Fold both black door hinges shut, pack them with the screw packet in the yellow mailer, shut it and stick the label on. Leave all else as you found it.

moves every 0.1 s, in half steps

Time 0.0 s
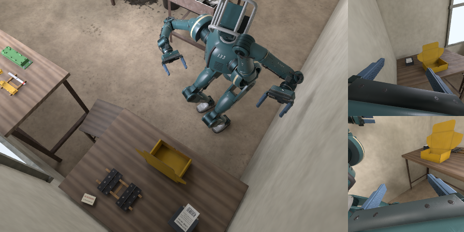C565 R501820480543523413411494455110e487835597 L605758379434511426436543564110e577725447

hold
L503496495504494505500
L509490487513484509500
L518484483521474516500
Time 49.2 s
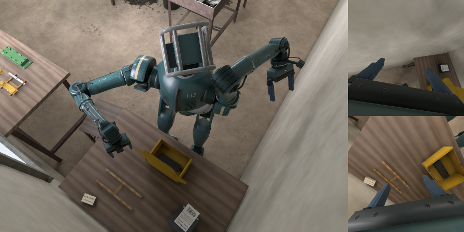C565 R427802342502600491590502545087e381758406 L614736387524576440417484447110e543685373

R399558430485532503500
R402562429482534504500
R407564429480534503500
R410566426477536501500
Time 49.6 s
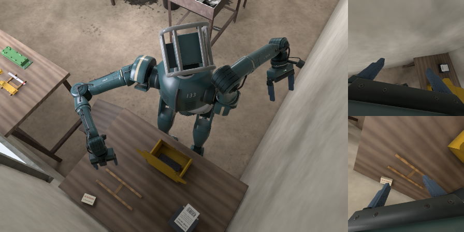C565 R407814327497598479597507522087e380764408 L614736387524576440417484447110e543685373

R411570425475536500500e507528492
R416574425476538498500e510526481
R419576427474540497500
R426580426472540496500
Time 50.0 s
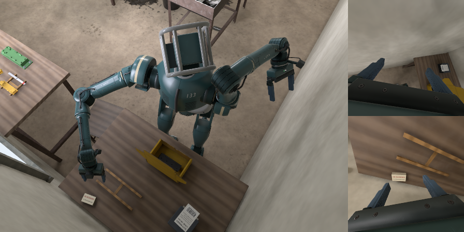C565 R389829311491593465600506493087e382770405 L614737387524576440417484447110e543685373

R435580431474538497500
R453570445479530498500
R469554461483522498500
R484530480490514497500
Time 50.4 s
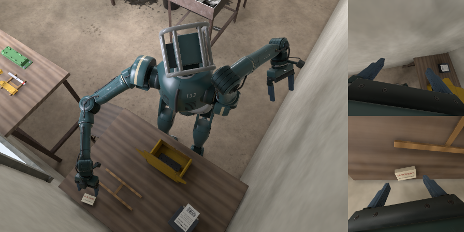C565 R379843299485587454595501470087e387778398 L614736387524576440417484447110e543685373

R495512493
R498502499499500502500
hold
hold
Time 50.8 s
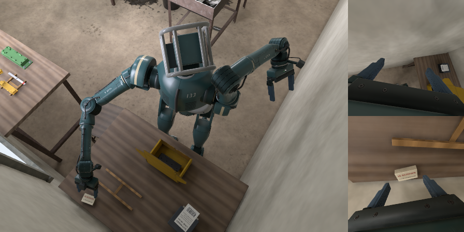C565 R378844299484587453595500468087e388779398 L614736387524576440417484447110e543685373

R500502500
hold
hold
R500502500
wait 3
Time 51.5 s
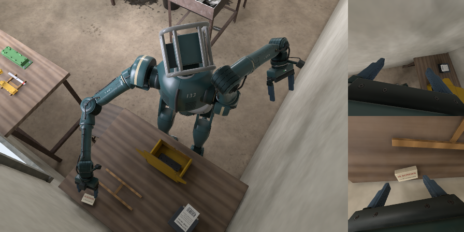C565 R378845299484587453595500468087e388779397 L614736387524576440417484447110e543685373

R499518488
R498538478500498500500
R496548473
R495544475500498500500
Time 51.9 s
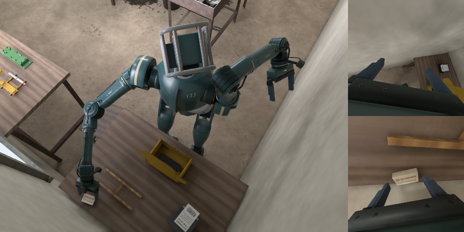C565 R377851295484587453595500469087e392782393 L614736387524576440417484447110e543685373

R497534480
R498522487
R498512495
hold
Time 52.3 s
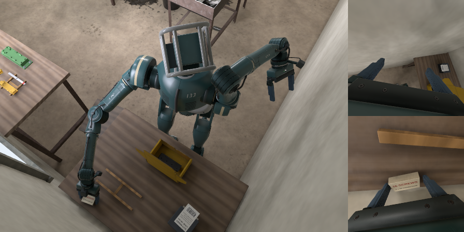C565 R377857292485587453595500469087e397785388 L614736387524576440417484447110e543685373

hold
R500500500500500500460
R500500500500500500460
R500500500500500500460
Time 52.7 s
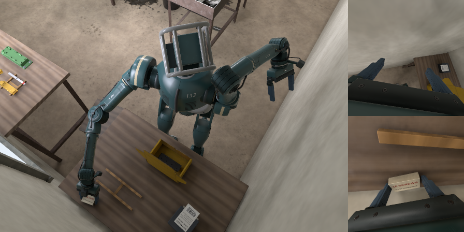C565 R377857292485587453595500469075e397785388 L614736387524576440417484447110e543685373

R500500500500500500460
R500500500500500500490
R500500500500500500490
R500500500500500500490
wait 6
R498498499
hold
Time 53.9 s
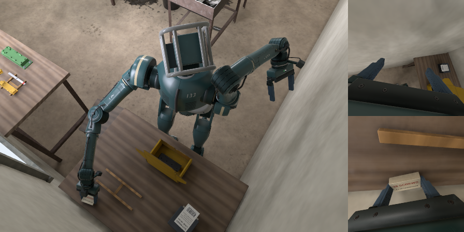C565 R377857292485587453595500469069e397785388 L614736387524576440417484447110e543685373

R501498498
hold
hold
R500478500
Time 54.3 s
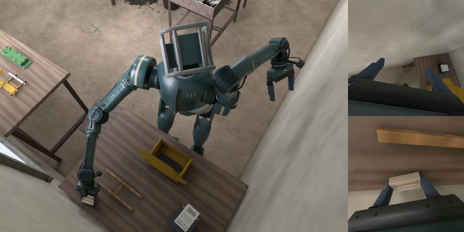C565 R377856292485587453595500469069e397785388 L614736387524576440417484447110e543685373

R503456499
R514442496e481468506
R531438489
R548434483
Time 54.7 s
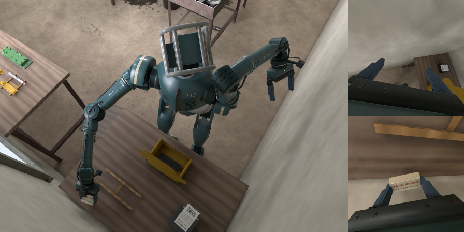C565 R381844290485587453595500469069e394780389 L614736387524576440417484447110e543685373

R556436480
R551446482
R537462486
R518480492
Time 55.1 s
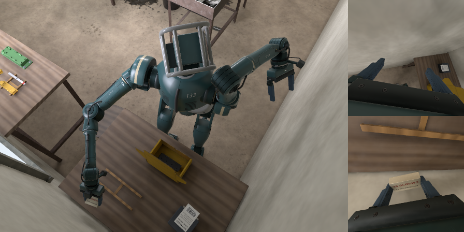C565 R391834287484587453595500469069e394775387 L614737387524576440417484446110e543685373

hold
hold
hold
B496501498
B487502492
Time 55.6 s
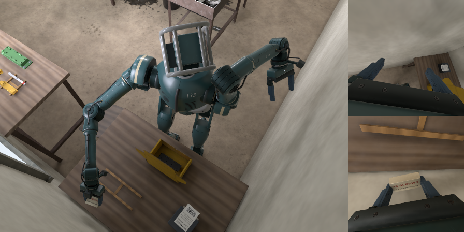C565 R391834288484587453595500469069e394775387 L614736387524576440417484447110e543685373

B474504482
B460507474
B449509467
B442511462
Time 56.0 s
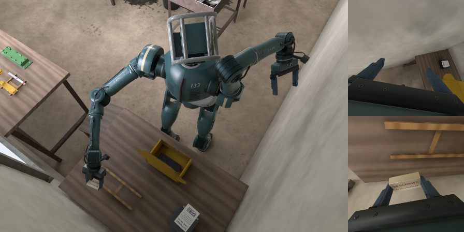C565 R389834314481587454592500461069e400775409 L620736395519576438413484454110e547685384

B439511459
B439512459
B442511462
B448510466
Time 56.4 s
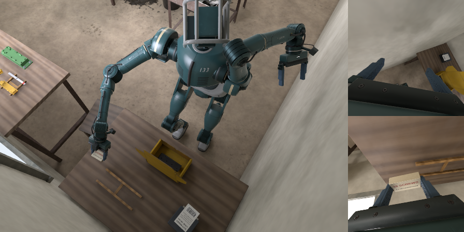C565 R390833351475587457587500451069e412775445 L630736405512576436408484464110e556685403

B458507472
B470505480
B484503489
hold
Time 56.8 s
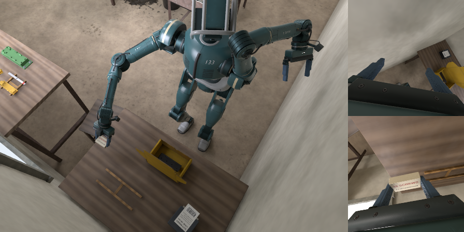C565 R392833368473587458584500446069e421775464 L634736409508576435406484469110e561685412

hold
hold
hold
hold
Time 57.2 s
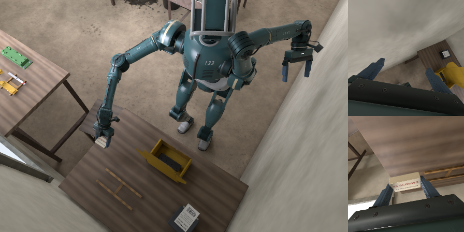C565 R392833367473587458585500447069e421775463 L634736408508576435406484469110e561685412

hold
hold
R527496505499488497500
R558492511499476497500
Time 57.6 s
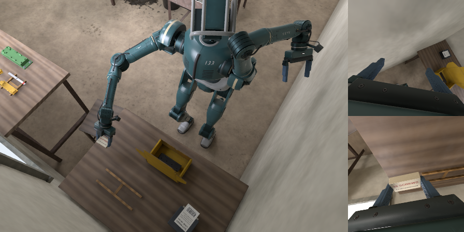C565 R396833368477587456587499452069e420775464 L634736408508576435406484469110e561685412

R587488515498464495500
R611486514499454493500
R624486510497448494500
R630488504497446494500e495500518
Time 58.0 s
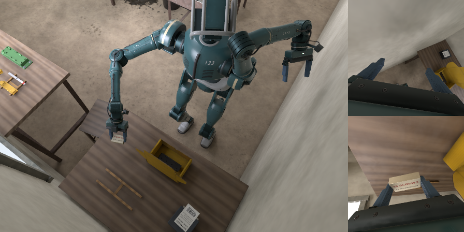C565 R419830370496586450598495483069e417776472 L634736408508576435406484469110e561685412

R629490497497446494500e501502498
R628490490497446496500e506504485
R629494484496446498500e512506470
R626494477497448501500
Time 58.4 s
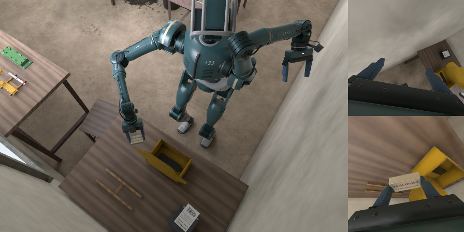C565 R447828368517585450597493522069e418776470 L634736408508576435406484469110e561685412

R624496469496448503500
R619500460496446503500
R615504451498446504500
R607504444499448506500
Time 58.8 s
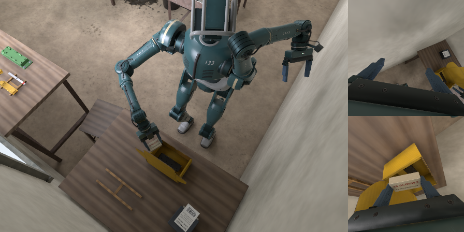C565 R472828359534585459581496558069e426779455 L634736408508576435406484469110e561685412

R598506437499450506500e572500405
R584510432499452506500e583494406
R563510443499462506500
R539508457500474504500
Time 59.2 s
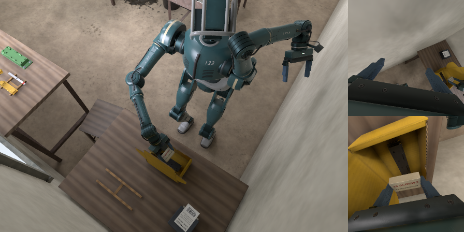C565 R488830347541586471559499581069e442778436 L634737408508576435406484469110e561685412

R516504479501486503500
R504500493499496502500
hold
hold
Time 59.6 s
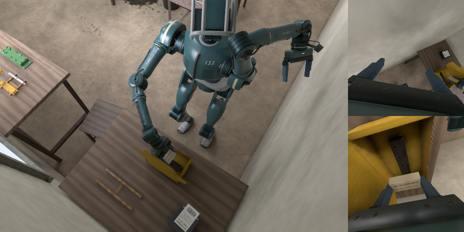C565 R489831345541587472556500583069e447778433 L634736408508576435406484469110e561685412

hold
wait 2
R499522502
R500546500
R500564500
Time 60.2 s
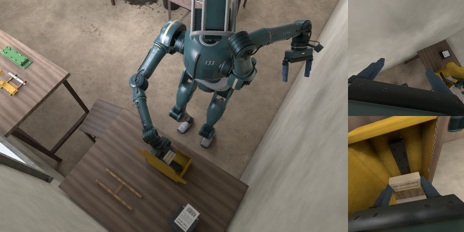C565 R489835345541587472556500583069e448780433 L634736408508576435406484469110e561685412

R500566500
R499558502
R498546499
R500534500
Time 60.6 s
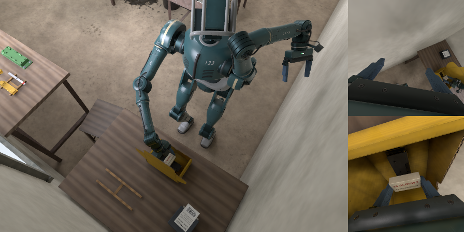C565 R489847345542586472556500583069e452786433 L634736408508576435406484469110e561685412

R500522500500500500514
R500512500
hold
hold
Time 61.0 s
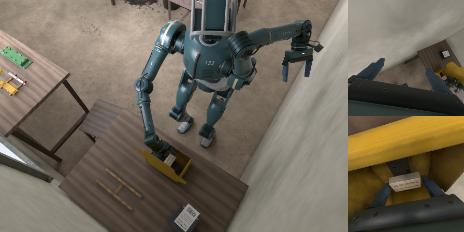C565 R489851345542586472556500583083e453788433 L634736408508576435406484469110e561685412

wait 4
R498498499
hold
hold
hold
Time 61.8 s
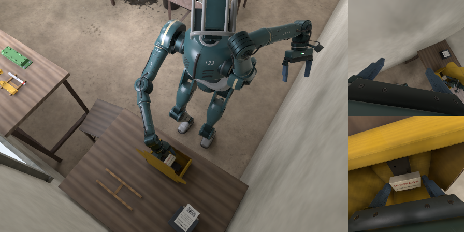C565 R489850345542586472556500583083e453788433 L634736408508576435406484469110e561685412

R501472498 L503472499508494493496
R501440498e478468499 L504440497517486484489
R498418499e470456500 L499408490527478476500
R496414507500500500489e467458503 L492392482530474471493
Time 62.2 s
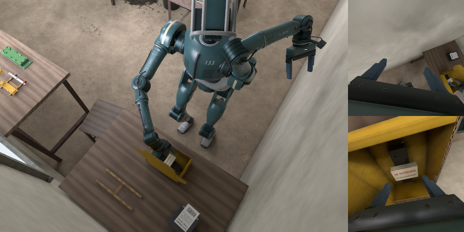C565 R489840345541587472556500583083e449782433 L634725407522581446409497459099e554690405

R494424519 L482386470532472465500
R486440538501500498480 L473388462530472462493
R473442554 L464394453527472458500
R460436562501502498489 L458400448525474454494
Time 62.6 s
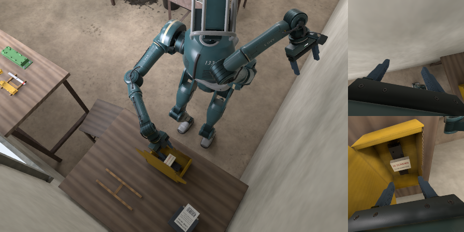C565 R486825352542586472557500583062e439777439 L628701400553580472423532445085e544703392

R446432562501504498500 L453406443522476451500
R434436555500504496491e441468559 L451410439519478449495
R421442541500508496500e451472557 L449416438518480446500
R411448527499512497491e463478548 L448420436516484445495
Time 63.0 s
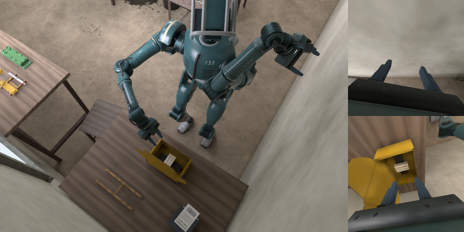C565 R472812363542586469560499580045e426771451 L618682388582557494451564441074e537717382

R403458511501514498500e474478536 L447422435514488444500
R398470495500516500500 L446424437513490443495
R399488477498518499500 L442428435513492441500
R407506461498518499500 L437430432513496441496
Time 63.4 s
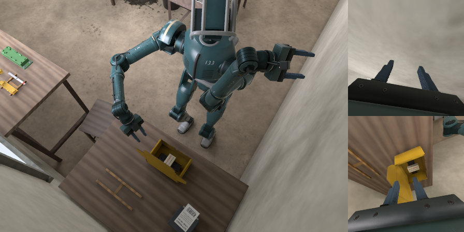C565 R451805362539585464569499572036e422767456 L606666374598518506488583446064e536729375

R436524459500514500500 L431432431513498441500
R469532465499510502500 L426434431513500441496e506548476
R489524478 L422438430513502441500e512546474
R498510492 L417442430513504441496e509544480
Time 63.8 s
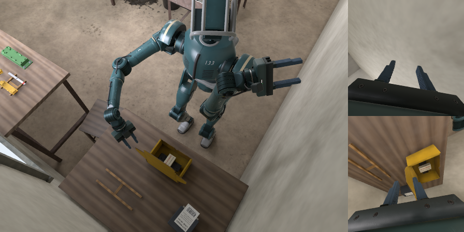C565 R442810355536585461574500567036e426769452 L590651359597475507525585455056e537739371

L411448429513504441500
L405454428515506442500
L397464426515506442500
L392472426515508442493
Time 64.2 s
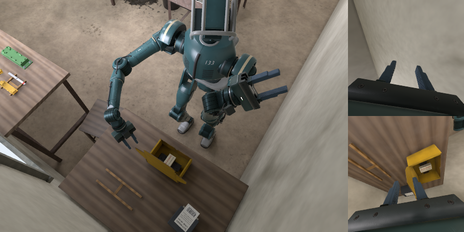C565 R442810355535585461574500567036e426769452 L569642344578437499558572461052e538747367

L390480427518508442500
L388486426518508442500
L382498427519508444500
L381510426519508444491
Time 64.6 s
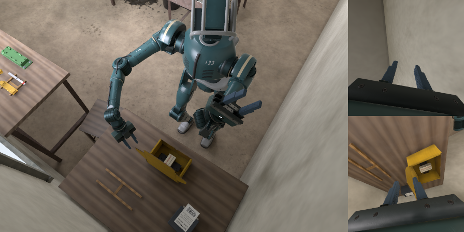C565 R442810355535585461574500567036e426769452 L545639328545412485581547466045e541754365

L379522430520508442500
L389526436518508446500
L432518458512506465500
L475506487
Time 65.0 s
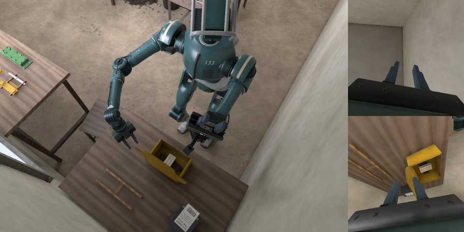C565 R442810355535585461574500567036e426769452 L523643315511404473592520465036e543759363

hold
hold
hold
hold
L454522475509502480500
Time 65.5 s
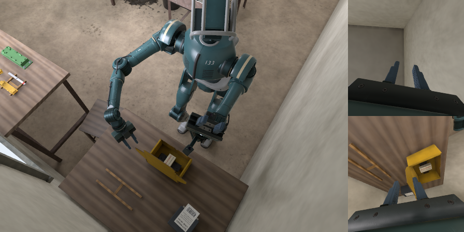C565 R442810355535585461574500567036e426769452 L523643315510404472592519465036e543759363

L407548450517506457500
L387568436521508445500
L392574439521508445500
L401584449521508445500
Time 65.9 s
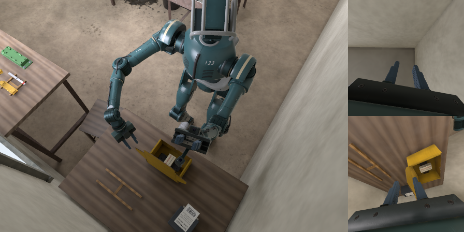C565 R442810355535585461574500567036e426769452 L502656303476411460592492462036e546763362

L408594452521508445500
L411604454521510445500
L416608457522510446500e525506486
L429618464522508446500
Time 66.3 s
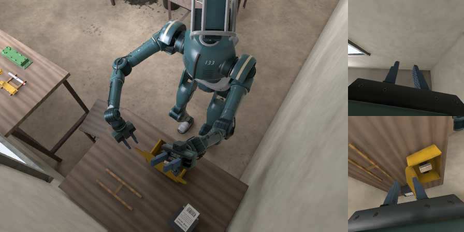C565 R442810355535585461574500567036e426769452 L483677293442435451580464453036e552766359

L437624473522508446500
L448630474522510446500
L456632476521510448500
L468636483522510446500
